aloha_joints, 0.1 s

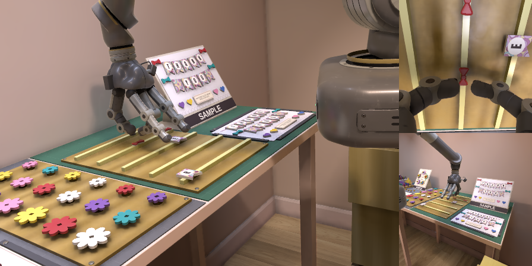R joints -18 53 -50 98 29 66 130, 587 -169 35, -6 2 -100, -94 33 6, 14, tips 0 -20 158, 30 124 157, 0 17 160, -30 119 162. Torso joints 715. Camera 151 700 321, 29 -91 -30, -96 -28 -9
[-0.307, 0.923, -0.866, 1.715, 0.509, 1.151, 2.274, 0.09, 0.000, -0.020, 0.158, 0.030, 0.124, 0.157, 0.000, 0.017, 0.160, -0.030, 0.119, 0.162, 0.715]

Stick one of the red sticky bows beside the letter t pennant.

[-0.304, 0.929, -0.862, 1.715, 0.518, 1.143, 2.272, 0.09, 0.000, -0.020, 0.158, 0.030, 0.124, 0.157, 0.000, 0.017, 0.160, -0.030, 0.124, 0.156, 0.715]
